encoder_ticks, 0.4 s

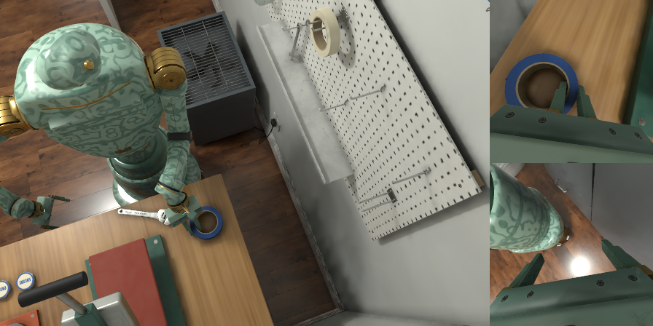R joints -2 61 -55 78 -69 26 -104, 193 -375 579, 11 46 -88, 89 -45 -12, 110. L joints 20 -5 -18 117 121 122 -21, 508 156 898, 57 11 -82, 18 -98 -1, 20. Torso joints 321. Camera 779 243 2252, -31 11 -95, 33 94 0
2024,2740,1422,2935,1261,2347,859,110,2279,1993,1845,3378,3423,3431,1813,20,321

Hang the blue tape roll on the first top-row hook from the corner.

2024,2740,1423,2935,1261,2347,859,110,2303,1993,1842,3391,3392,3490,1775,10,321
